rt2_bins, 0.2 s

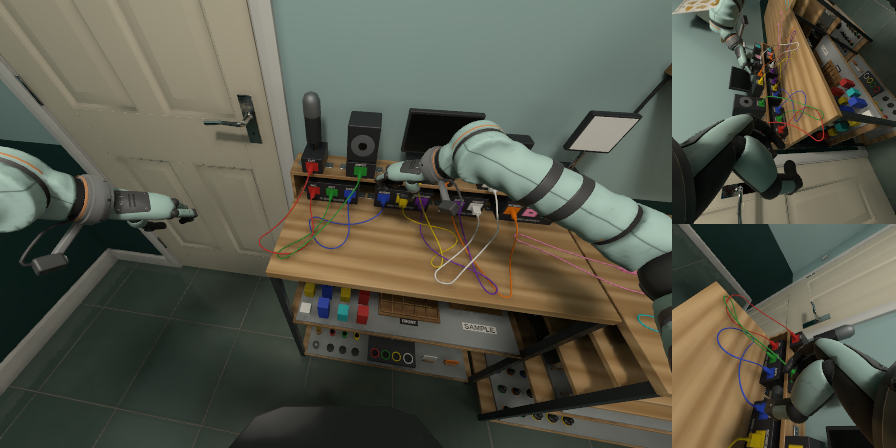R 555 -127 996, 29 -2 -96, 47 87 13, 12, tips 14 22 91, 14 57 91, 5 37 62. L 440 293 1026, 40 17 -90, -37 93 1, 10, tips 14 -23 90, 15 -56 91, 6 -37 62. Base. Head 0 41. Camera 143 1 1365, 66 0 -75, 0 -100 0

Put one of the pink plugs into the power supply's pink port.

0 131 65 127 127 130 83 215 128 128 128 128 128 128 128 128 128 128 128 128 128 128 128 221 128 128 128 128 128 128 128 128 128 128 128 128 128 128
